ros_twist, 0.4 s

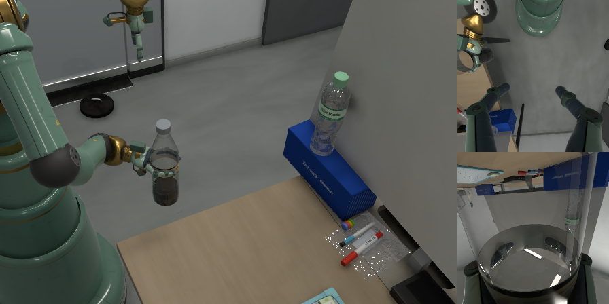R 313 -309 150, 77 -64 0, 64 77 0, 33, tips 0 -26 95, 0 18 95. L 314 -96 313, -1 0 -100, 19 98 0, 50, tips 0 31 96, 0 -30 97. Camera -15 -1054 1065, 36 58 -73, 89 -46 7

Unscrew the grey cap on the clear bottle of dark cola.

right_twist: {linear: {x: -0.050, y: -0.213, z: 0.005}, angular: {x: 0.00, y: 0.00, z: -0.36}}
right_gripper: {position: 0.019}
right_thumb: {thumb_x: 0.000, thumb_y: 0.000, thumb_z: 0.000}
right_index: {index_x: 0.000, index_y: 0.000, index_z: 0.000}
left_twist: {linear: {x: 0.000, y: 0.001, z: -0.002}, angular: {x: 0.00, y: 0.00, z: 0.00}}
left_gripper: {position: 0.050}
left_thumb: {thumb_x: 0.000, thumb_y: 0.000, thumb_z: 0.000}
left_index: {index_x: 0.000, index_y: 0.000, index_z: 0.000}
